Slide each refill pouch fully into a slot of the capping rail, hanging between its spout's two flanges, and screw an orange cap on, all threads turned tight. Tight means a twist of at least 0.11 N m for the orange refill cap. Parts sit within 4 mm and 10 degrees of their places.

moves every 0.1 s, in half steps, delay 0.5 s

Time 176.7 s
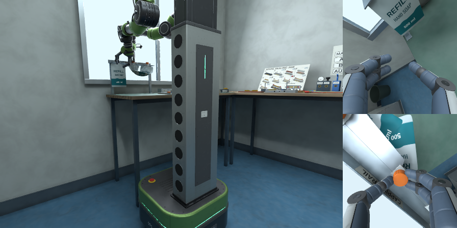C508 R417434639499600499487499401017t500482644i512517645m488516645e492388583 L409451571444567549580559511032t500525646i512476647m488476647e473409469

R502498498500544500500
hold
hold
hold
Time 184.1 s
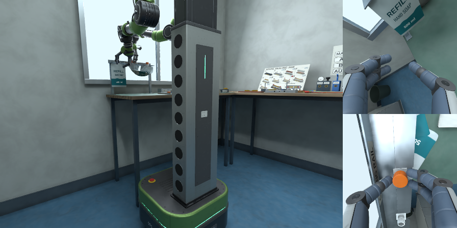C508 R417435639500600500564500423023t500479645i512519646m488520646e502395582 L409451571444567549580559511032t500525646i512476647m488476647e473409469

R502498500502618500500t500506498i500494498
R502498500502616498500t500507498i500493498m500495499
R500498498500616498500t500509497i500491497m500494498
R502498498500612498500t500510497i500490497m500493498
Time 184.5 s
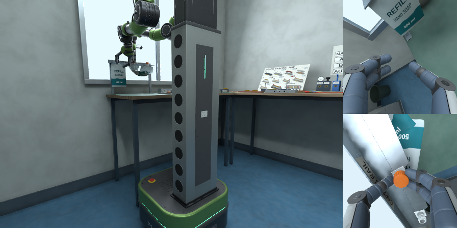C508 R417435639500600499514499401019t500482645i512518646m488518646e496392582 L409451571444567549580559511032t500525646i512476647m488476647e473409469

R502496498500598500500m500493498
R502496498500576500500
R502496498500546500500i500491497m500494498
hold
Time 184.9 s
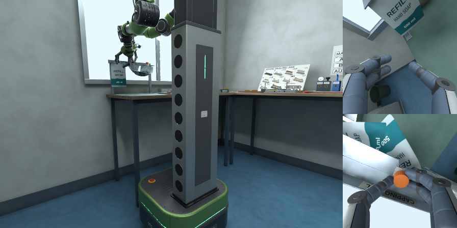C508 R417435639500600500448500415018t500482644i512518646m488518646e486382586 L409451571444567549580559511032t500525646i512476647m488476647e473409469

Rt500508497i500493497m500496498
Rt500505499i500495499m500499500
Ri500496499
R502498500t500504499i500497499
